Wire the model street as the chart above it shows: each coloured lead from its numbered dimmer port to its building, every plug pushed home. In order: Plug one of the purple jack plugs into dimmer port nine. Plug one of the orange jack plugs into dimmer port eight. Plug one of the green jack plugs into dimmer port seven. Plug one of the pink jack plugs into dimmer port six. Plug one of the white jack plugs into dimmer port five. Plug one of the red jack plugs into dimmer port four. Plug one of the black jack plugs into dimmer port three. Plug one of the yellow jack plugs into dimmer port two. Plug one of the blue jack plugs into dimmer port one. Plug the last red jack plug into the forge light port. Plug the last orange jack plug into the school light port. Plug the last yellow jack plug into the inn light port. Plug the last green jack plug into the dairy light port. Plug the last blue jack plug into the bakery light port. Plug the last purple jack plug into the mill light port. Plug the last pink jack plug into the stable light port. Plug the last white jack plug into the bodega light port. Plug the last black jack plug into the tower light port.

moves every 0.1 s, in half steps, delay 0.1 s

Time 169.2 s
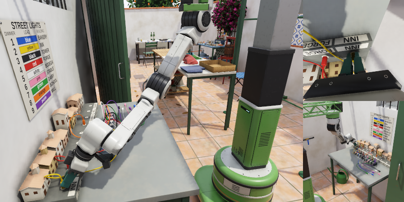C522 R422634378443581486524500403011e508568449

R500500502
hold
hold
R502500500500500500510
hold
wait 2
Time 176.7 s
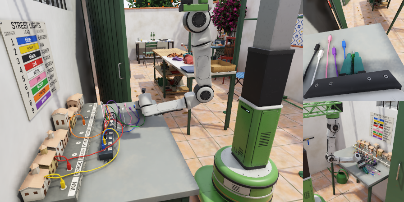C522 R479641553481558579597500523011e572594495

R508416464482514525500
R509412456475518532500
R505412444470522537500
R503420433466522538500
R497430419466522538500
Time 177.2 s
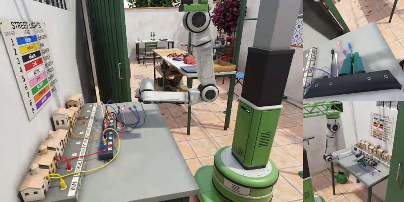C522 R481618541474568569595530506011e578593493

R489440409463522536500
R476448403461520535500
R460452405461520533500
R436454427462520530500
R412454455462518528500
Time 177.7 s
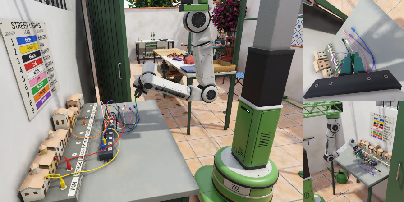C522 R475603517462578550579555474011e569594491

R399458492462518526500
R398466520461516524500
R399474540463516524500
R401480552465516522500
R404486560464516518500
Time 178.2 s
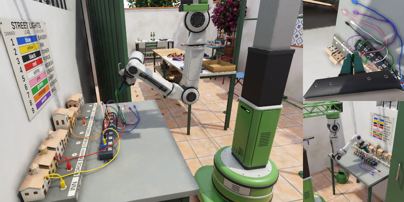C522 R448595519450582530559557443011e543594494

R407490565464516516500
R409496567466516514500
R412500569468516513500
R414506570467518511500
R414514570469518509500
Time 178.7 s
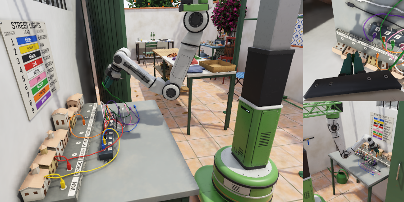C522 R426593534444582513544543421011e526590501

R416524568471518507500e434464543
R418534568470520505500
R423548565470522503500
R430560558472522500500
R441574548473522498500
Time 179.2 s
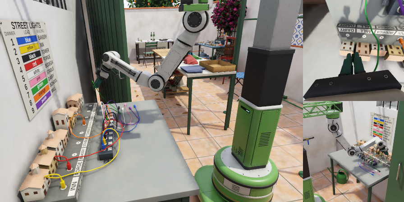C522 R402602553441581499526517405011e505578513

R454582540477522498500
R468580527484516499500
R480570517489512498500
R489560510
R495550505498504498500
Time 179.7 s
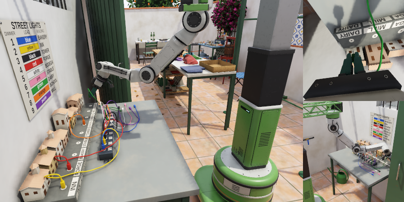C522 R392621561442581494511501401011e496570518

R498540502
R500532500500502500500
R502518500
hold
hold
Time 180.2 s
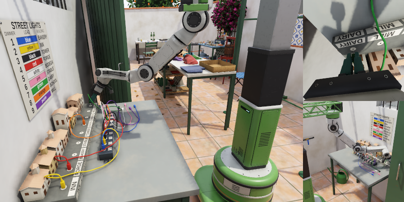C522 R391630561442581494510500400011e495569518

R500500500
hold
hold
R500502498
R500508498
R500510498
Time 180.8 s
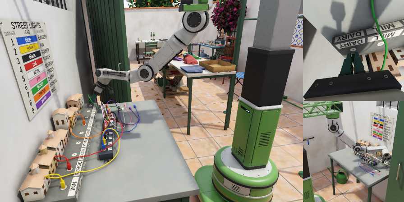C522 R391631561442582494510500400011e495568518

R500508500
R500508500
R500508500
hold
hold
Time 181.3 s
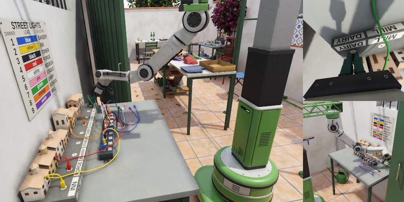C522 R391632561442581494510500401011e495568519

hold
R502512500
R502520500
R502524500
R502524500
R502524500
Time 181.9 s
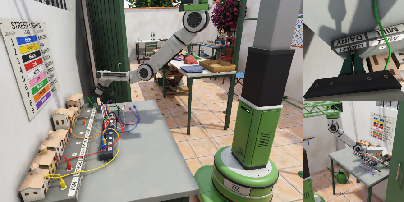C522 R391634561441581494510500401011e494568519

hold
R504508499
R502502500
R502500500
hold
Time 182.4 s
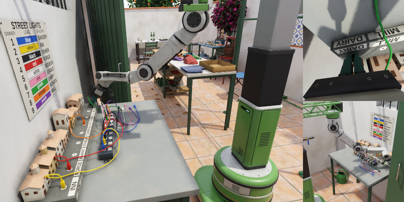C522 R391635561442581494510500401011e494568519

R502500500
hold
R502500500500500498510
hold
hold
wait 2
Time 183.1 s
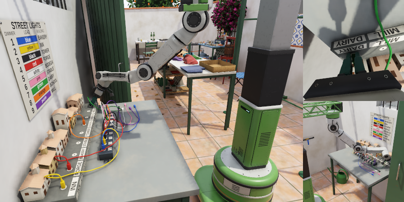C522 R391635561443582494510500400021e494567519

hold
R502494500
R510466500
R522436500500498502500
R535414503507492507500
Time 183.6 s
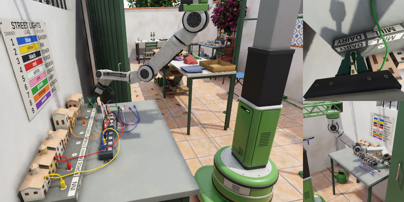C522 R393630561442582494510500401021e496569518

R545408503514484512500
R559410501527476518500
R573420498538472520500
R586438496543472515500
R596452495548474510500
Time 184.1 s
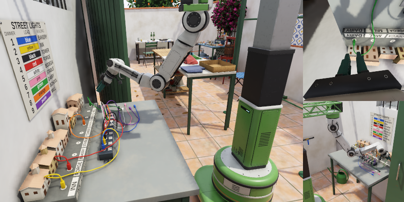C522 R408608561433574501526524407021e512582513

R602464494551476504500
R604474491552480498500
R602484492553482491500
R600492492552484486500
R596498491551486480500
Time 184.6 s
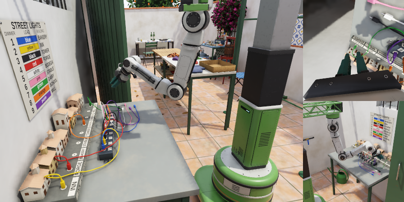C522 R438600559432570523545564438021e540594501

R591504489550488474500
R584510491548488470500
R580516491546488468500
R573524490545486466500
R565528490543486465500
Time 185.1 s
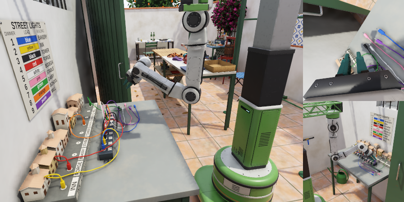C522 R458602557445571545566569470021e555595494

R558536493541486463500
R551542492540486461500
R541548491538486459500
R531552491536486460500
R519554493534484460500
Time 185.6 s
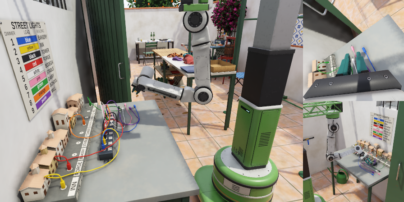C522 R472613555462567564589546503021e569594489

R509556494532484458500
R499560494530484457500
R493562495526484459500
R489558496519486469500
R488550498511492482500
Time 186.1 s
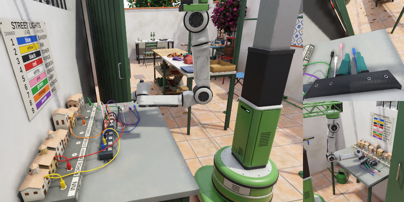C522 R473629553476559577597507525021e569594491

R491530497505496491500
hold
R500500500500500500500
hold
R499500504500500500503
R495502519
